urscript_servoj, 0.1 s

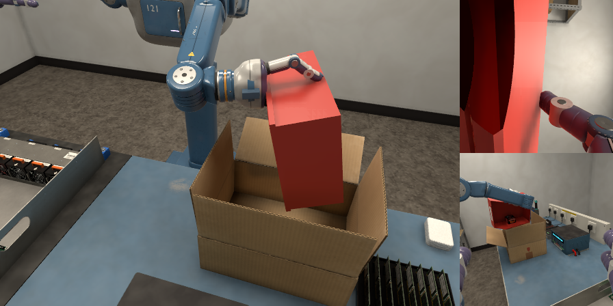R joints 169 62 103 32 -58 -16, 543 -254 452, 36 93 -7, 93 -36 -3, 126, tips 0 -75 146, 12 74 147, -12 74 147. L joints 113 9 45 -94 -99 -67, 641 537 418, -26 96 7, 2 -7 100, 0, tips 0 9 144, 12 -4 145, -12 -4 146. Torso joints 752. Camera 1211 546 690, -75 -22 -63, -29 96 0
servoj([2.9559, 1.0882, 1.7972, 0.5500, -1.0046, -0.2870]) # right
rq_move(0) # right
set_thumb([0.000, -0.075, 0.146]) # right
set_index([0.012, 0.074, 0.147]) # right
set_middle([-0.012, 0.074, 0.147]) # right
servoj([1.9712, 0.1515, 0.7865, -1.6382, -1.7359, -1.1689]) # left
rq_move(255) # left
set_thumb([0.000, 0.009, 0.144]) # left
set_index([0.012, -0.004, 0.145]) # left
set_middle([-0.012, -0.004, 0.146]) # left
set_torso([0.752])

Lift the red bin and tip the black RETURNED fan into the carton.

servoj([2.9604, 1.0967, 1.7987, 0.5412, -1.0022, -0.2822]) # right
servoj([1.8759, 0.1271, 0.7796, -1.7719, -1.7749, -1.0966]) # left
set_thumb([0.000, -0.017, 0.128]) # left
set_index([0.012, 0.016, 0.133]) # left
set_middle([-0.012, 0.019, 0.131]) # left
